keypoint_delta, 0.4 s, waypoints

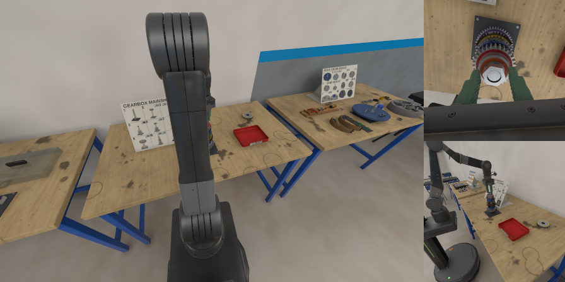R -40 459 629, 0 100 0, 84 0 54, 41. Camera 688, 0 70 71, 100 0 0

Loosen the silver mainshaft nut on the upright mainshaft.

R500500500493501552507500449
